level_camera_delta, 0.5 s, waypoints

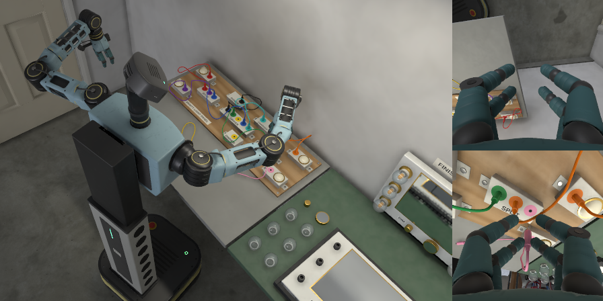R 324 1380 1156, -8 97 -22, 96 1 -29, 22, tips 19 -19 131, 19 19 131, -19 11 129, -19 -11 129. L -447 1272 1477, 12 99 8, -54 0 84, 33, tips 19 25 131, 19 -25 131, -19 -25 131, -19 24 131. Base. Camera 1500, 6 79 61, 100 -7 0

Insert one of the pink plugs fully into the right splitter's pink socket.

R502524505495499500499t500501500i500499499m500483492r500517492 L500499499500501499500i500500500r500500500 B500500500
